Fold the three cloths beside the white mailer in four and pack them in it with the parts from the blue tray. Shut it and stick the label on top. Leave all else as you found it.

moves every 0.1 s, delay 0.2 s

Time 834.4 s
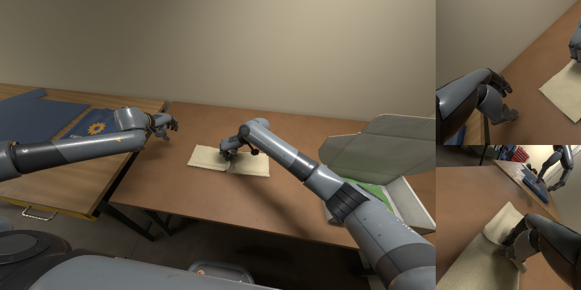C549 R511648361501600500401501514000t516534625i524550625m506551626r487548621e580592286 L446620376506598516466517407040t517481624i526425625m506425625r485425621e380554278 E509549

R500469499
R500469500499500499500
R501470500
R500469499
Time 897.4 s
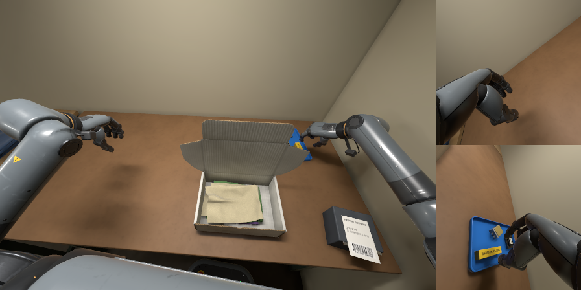C549 R601632372508595530414491550024t517518624i526574625m506544575r487540567e612587260 L412595340500600509497509400040t517481624i526425625m506425625r485425621e383588234 E509549

R498510505501487497500
R499507503501491497500
R499503501501495498500
R500500500
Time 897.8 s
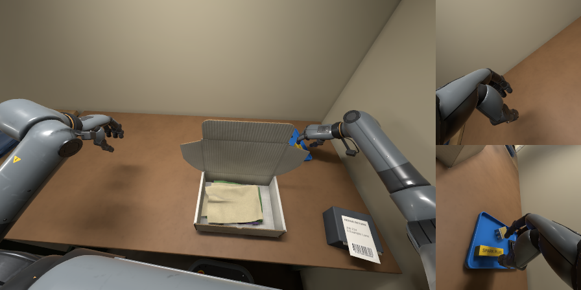C549 R600637374506594534405495531024t517518624i526574625m506544575r487540567e608586267 L412595340500600509497509400040t517481624i526425625m506425625r485425621e383588234 E509549

hold
hold
R501508503t500503500i500497500
R501517506t500504500i500496500m500500499
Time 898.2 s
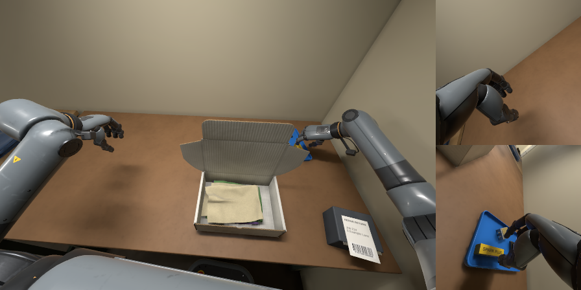C549 R600637374506594534405495530024t517518624i526574625m506544575r487540567e608586267 L412595340500600509497509400040t517481624i526425625m506425625r485425621e383588234 E509549

R501520508t500502500i500498500m500501500
R501518508499500500500m500501500
R500511505m500500501
R500504501500500500500
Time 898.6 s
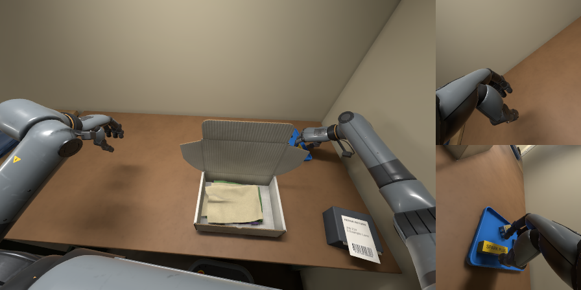C549 R601643377506594534405495530020t517521624i526571625m506544575r487540567e604587272 L412595340500600509497509400040t517481624i526425625m506425625r485425621e383588234 E509549

hold
hold
Rm500500499
hold
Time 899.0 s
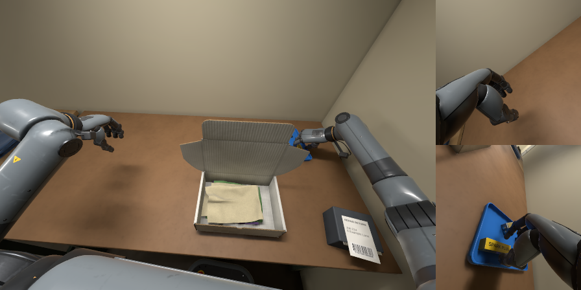C549 R601645378506594534405495530020t517521624i526572625m506544576r487540567e603587273 L412595340500600509497509400040t517481624i526425625m506425625r485425621e383588234 E509549

R500501500
R500502500
R500504500
R500505500
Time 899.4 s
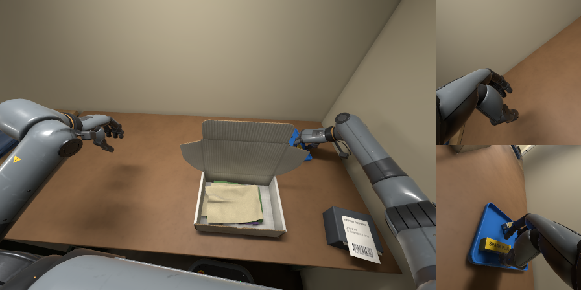C549 R601646378506594534405495530020t517521624i526572625m506544575r487540567e603587273 L412595340500600509497509400040t517481624i526425625m506425625r485425621e383588234 E509549

R500505500
R500505500
R500506500
R500506500
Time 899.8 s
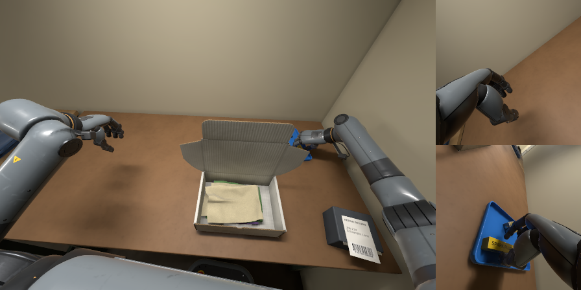C549 R601648378506594534405495530020t517521624i526572625m506544575r487540567e602587273 L412595340500600509497509400040t517481624i526425625m506425625r485425621e383588234 E509549

R499505500
R499504500
R500503500
hold
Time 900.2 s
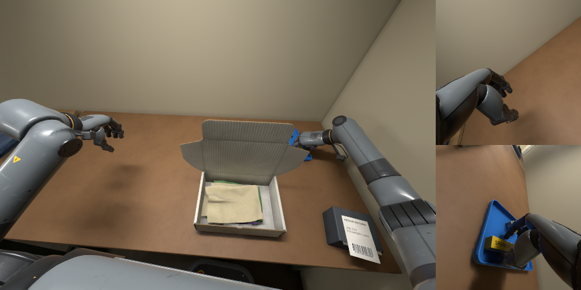C549 R600650378506594534405495530020t517521624i526572625m506544575r487540567e601588274 L412595340500600509497509400040t517481624i526425625m506425625r485425621e383588234 E509549

hold
Rt500504500i500496500
Rt500505500i500495500
Rt500505500
Rt500505500i500495500
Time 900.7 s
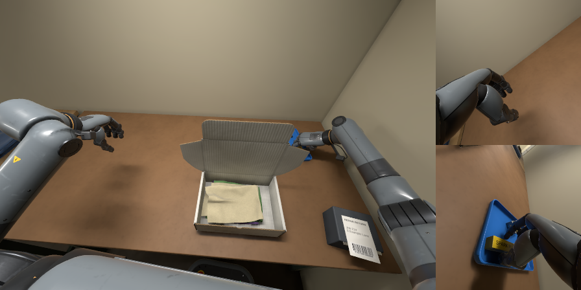C549 R600651378505594534405495530016t517524624i526569625m506544575r487540567e601588274 L412595340500600509497509400040t517481624i526425625m506425625r485425621e383588234 E509549

Rt500504500i500495500
Rt500504500i500495500
Rt500502500
Rt500503499i500496499
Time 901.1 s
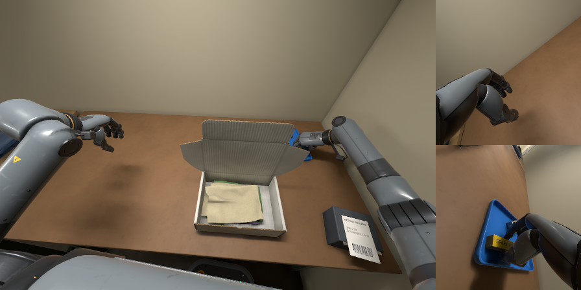C549 R600650378505594534405495530010t517528624i525565625m506544575r487540567e601588274 L412595340500600509497509400040t517481624i526425625m506425625r485425621e383588234 E509549

Rt500507498i499492497m500500497r500500497
Rt501510497i499489496
Ri499491497m500500497r500500497
Rt501506499i499494499m500500497r500500497
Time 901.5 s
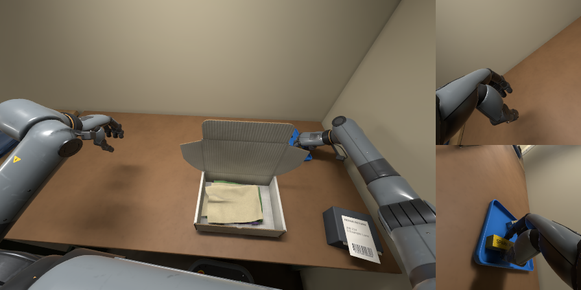C549 R600651378505594534405495530008t516529623i525563625m506544572r487540564e601588274 L412595340500600509497509400040t517481624i526425625m506425625r485425621e383588234 E509549

Rt501504499i500496499m500500497r500500497
Rm500500497r500500497
Rm500500497r500501498
hold
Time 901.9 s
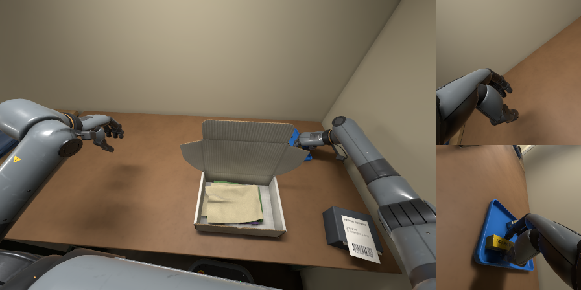C549 R601651378506594534405495530009t516529623i525563625m506544567r487541560e601588274 L412595340500600509497509400040t517481624i526425625m506425625r485425621e383588234 E509549

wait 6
L500499500
R500496500e502495499 L500495500e500496500
R500488500e502488499 L500488500e500488500
R500480501e501482499 L500481500e500482501
R500475500e502480498 L500475499e499479502
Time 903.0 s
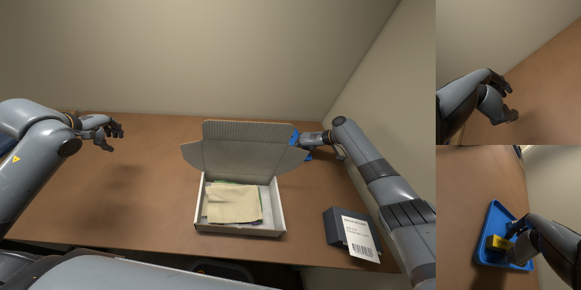C549 R600650378506594534405495530009t516529623i525563625m506544567r487541560e602587274 L412594340500600509497509400040t517481624i526425625m506425625r485425621e382587234 E509549

R500476500e502481498 L500477499e500480502
R500479500e501481499 L500479500e500481501
R500483500e500482499 L500483501e501482500
R501482500e500482499 L500482501e501482500
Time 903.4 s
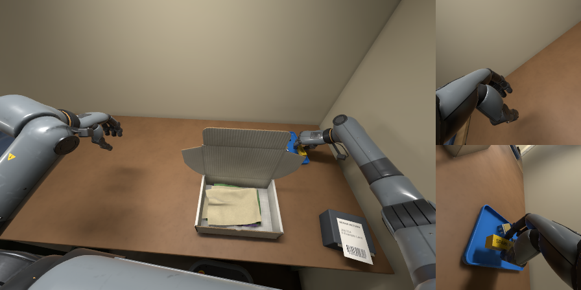C549 R600648378506594534405495530009t517529623i525563625m506544567r487541560e602586274 L412592340500600509497509400040t517481624i526425625m506425625r485425621e382586235 E509549

R500482500e499482499 L500482500e501482499
R500480500e500481499 L500480499e500481499
R500480500e500481499 L500481499e500481500
R500482500e500482499 L500483500e501482499
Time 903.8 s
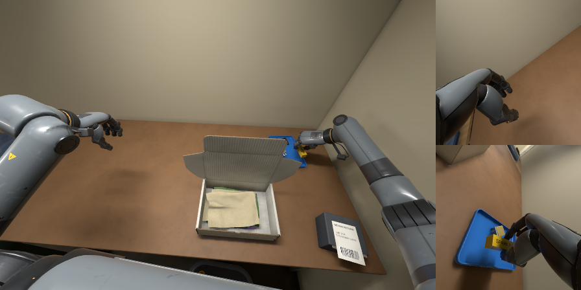C549 R600649378506594534405495530009t517529623i525563625m506544567r487541560e602587273 L412592340500600509497509400040t517481624i526425625m506425625r485425621e382587235 E509549

R500483500e500482499 L500483500e501482499
R500483500e500482499 L500482500e501481499
R500486500e498482500 L500486500e501482498
R500492500e498487501 L500492500e502487497
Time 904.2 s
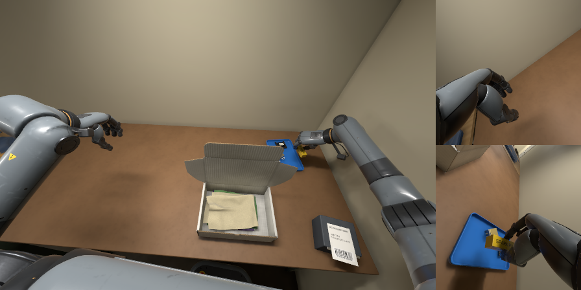C549 R600649378506594534405495530009t517529623i525563625m506544567r487541560e602586274 L412593340500600509497509400040t517481624i526425625m506425625r485425621e382586235 E509549

Re498494500
hold
R500499500t502505499m500500501 L500500500
hold
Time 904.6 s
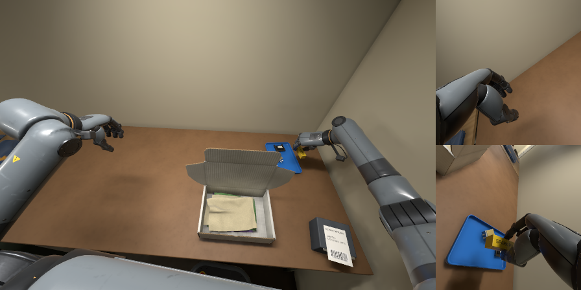C549 R600651378506594534405495530009t517529623i525563625m506544567r487541560e601587274 L412595340500600509497509400040t517481624i526425625m506425625r485425621e382587234 E509549

hold
R498500494499502500500
R496500486497504501500
R495500476494506502500
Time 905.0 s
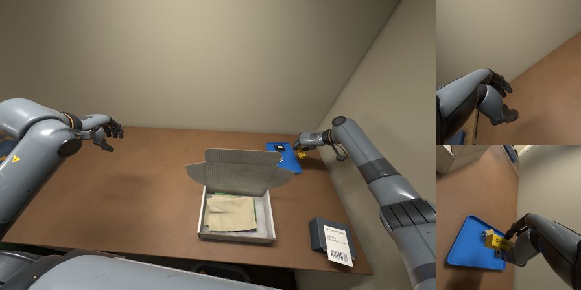C549 R600650378506594534405495530009t517529623i525563625m506544568r487541560e602588273 L412595340500600509497509400040t517481624i526425625m506425625r485425621e382587234 E509549

R493500468491508502500
R492501463490509502500t501506499i500494499
R491501462490509503500t501508498i499493498m500500499r500501499
R492501463490509503500t501508498i499492497m500500498r500501498
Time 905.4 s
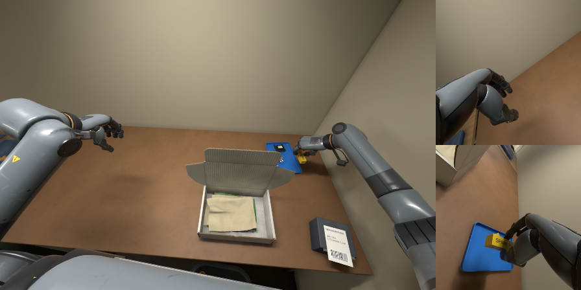C549 R598651366507597523409497540009t518529623i525563625m506544568r487541560e609591260 L412594340500600509497509400040t517481624i526425625m506425625r485425621e382587234 E509549

R493502463491508503500t501509498i499491497m500500497
R494502461494505502500t501510498i499490497r500500498
R494502459497502501500m500501498
R495502459
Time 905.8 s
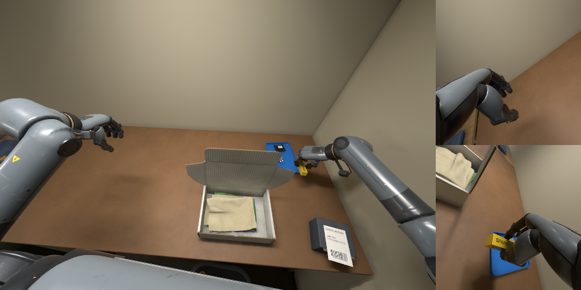C549 R594652347505599509415500552008t517530623i525563625m506544565r487542558e614591245 L412595340500600509497509400040t517481624i526425625m506425625r485425621e382587234 E509549

R496502459r500501499
R495502460
R494502462e507486466
R491502464
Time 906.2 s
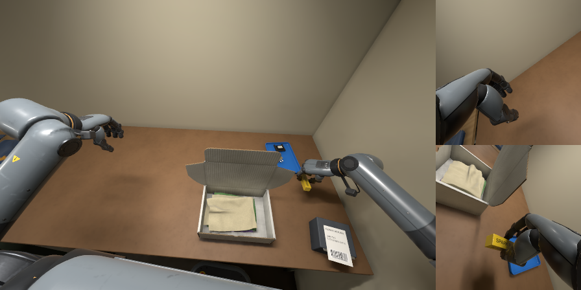C549 R592652331505600508415500553008t517530623i525563625m506545564r486543556e618588229 L412594340500600509497509400040t517481624i526425625m506425625r485425621e382587235 E509549

R487501465501500500500
R480501465502500499500
R473501466
R467501473501499499500
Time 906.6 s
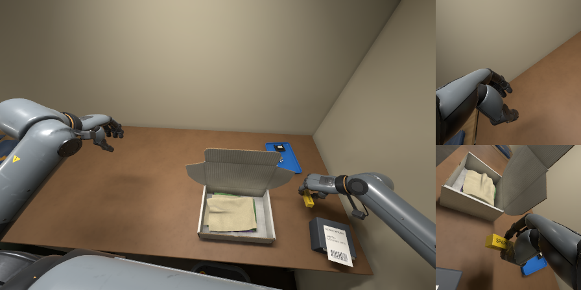C549 R586653313506599510415500553008t517530623i525563625m506545564r486543556e619582214 L412595340500600509497509400040t517481624i526425625m506425625r485425621e382587234 E509549

R465501482502500498500
R464501491501500499500t502509498
R463500497t502505499i500493498
R462500500t502504499i500495499m500499501r500499502
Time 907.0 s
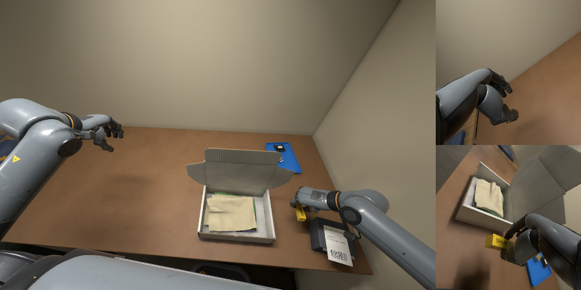C549 R574654305508599512415500553008t517530623i525563625m506545564r486543556e617583208 L412595340500600509497509400040t517481624i526425625m506425625r485425621e382587235 E509549

R460500501t501504499m500499502
R459500501m500499503r500499503e483528506
R458500501
R458499501
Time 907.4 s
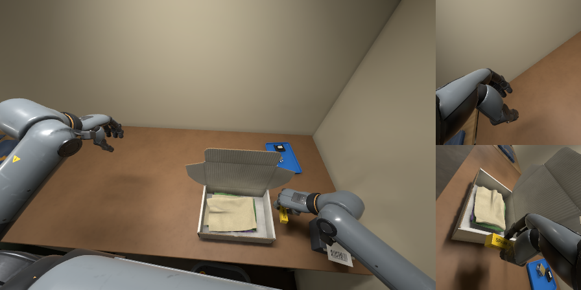C549 R557654305508599512415501552008t518529624i525563625m506544565r487542558e611594210 L412595340500600509497509400040t517481624i526425625m506425625r485425621e382587234 E509549

R458499501
R458501501503497500500
R458502500506493499500
R459503500508491499500
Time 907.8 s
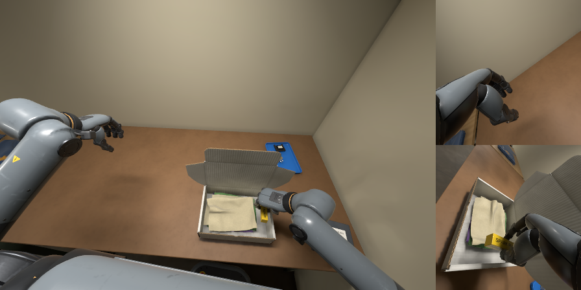C549 R539654305508599512415500552008t517529624i525563625m506544567r487542559e603605215 L412595340500600509497509400040t517481624i526425625m506425625r485425621e382587234 E509549

R459504501508491499500
R459506502508491499500
R460507503508491499500t500505499e478516509
R464512503507492499500t500507499i499493498
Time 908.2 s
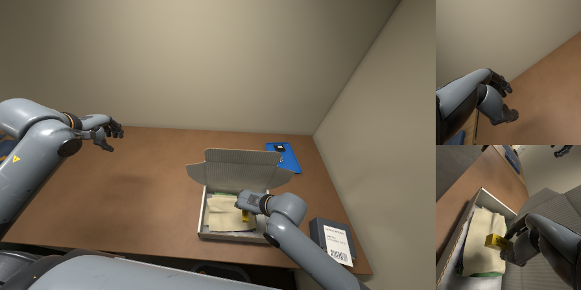C549 R519655306507596526408497539008t517529624i525563625m506544567r487542559e595612219 L412594340500600509497509400040t517481624i526425625m506425625r485425621e382587235 E509549

R468515503506494499500t501505499i500494498
R476517502t501506499i499493498m500500499r500500499
R483517502501499500500t501507498i499492498
R491513501m500501498r500501498
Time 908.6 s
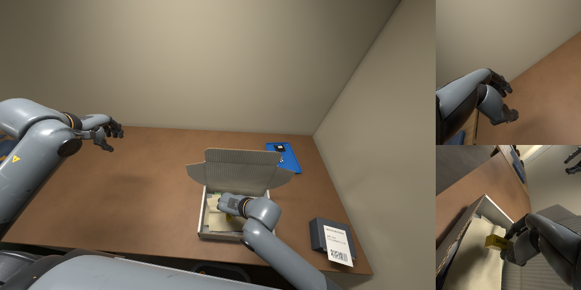C549 R506660308506594534405495531008t517529624i525563625m506544567r487542559e586617222 L412594340500600509497509400040t517481624i526425625m506425625r485425621e383587234 E509549

Rt501506498i499494498
Rt501504499i499496498r500499500
Rm500500501r500499501
R500500500m500499502r500499502
